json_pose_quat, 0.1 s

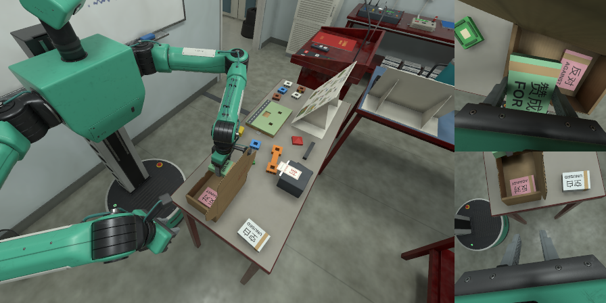R 619 -200 237, -1 45 -89, 100 0 -1, 34. L 580 126 116, 0 0 -100, 10 -99 0, 73. Base. Camera 847 -276 826, -33 53 -78, 83 56 3
{"right": {"position": [0.619, -0.200, 0.237], "rotation": [0.167, -0.690, -0.686, -0.161], "gripper": 0.034}, "left": {"position": [0.580, 0.126, 0.116], "rotation": [0.000, -0.999, -0.052, 0.002], "gripper": 0.073}, "base": [0.000, 0.000, 0.000]}

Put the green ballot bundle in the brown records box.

{"left": {"position": [0.586, 0.114, 0.117], "rotation": [0.001, -1.000, 0.000, -0.002], "gripper": 0.063}}
